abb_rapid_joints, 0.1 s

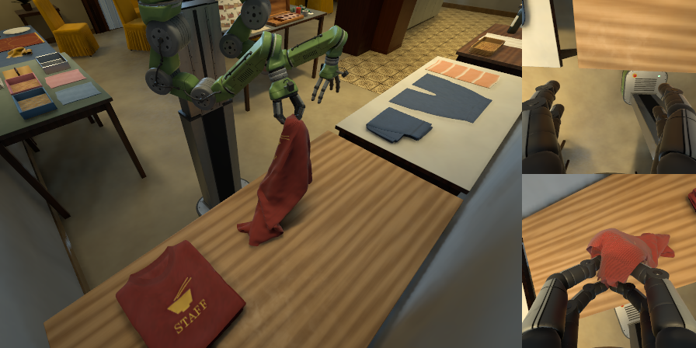R joints -34 -25 85 73 108 139 -97, 490 -19 1191, 50 -4 -87, -34 -93 -15, 4, tips 20 -11 145, 18 9 143, -18 7 143, -18 -8 143. L joints 38 -42 95 63 70 -159 122, 346 402 1087, 0 0 -100, 0 -100 0, 126, tips 18 74 147, 18 -74 147, -18 -74 147, -18 74 147. Torso joints 845. Base. Camera 958 -608 1694, -52 48 -71, 69 72 -2
T_ROB_R: MoveAbsJ [-33.5,-24.7,84.9,73.3,108.3,138.6,-97.3], vmax, fine, tool0;
T_ROB_R: g_MoveTo 3.8;
T_ROB_R: Set_thumb [19.9,-11.3,144.8];
T_ROB_R: Set_index [18.4,8.5,143.2];
T_ROB_R: Set_middle [-18.4,7.3,142.7];
T_ROB_R: Set_ring [-18.4,-8.1,143.2];
T_ROB_L: MoveAbsJ [37.5,-41.7,95.4,63.0,69.6,-158.9,122.0], vmax, fine, tool0;
T_ROB_L: g_MoveTo 126.1;
T_ROB_L: Set_thumb [18.4,74.0,146.6];
T_ROB_L: Set_index [18.4,-74.1,146.5];
T_ROB_L: Set_middle [-18.4,-74.1,146.5];
T_ROB_L: Set_ring [-18.4,74.1,146.5];
Set_torso [844.6];
Set_base [0.0,0.0,0.0];

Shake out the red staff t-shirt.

T_ROB_R: MoveAbsJ [-34.8,-27.0,86.7,74.6,109.5,137.0,-103.1], vmax, fine, tool0;
T_ROB_R: g_MoveTo 0.4;
T_ROB_R: Set_thumb [18.4,16.8,127.6];
T_ROB_R: Set_index [18.4,-28.0,117.7];
T_ROB_R: Set_middle [-18.4,-27.1,118.2];
T_ROB_R: Set_ring [-18.4,27.6,118.2];
Set_base [0.0,0.1,0.0];
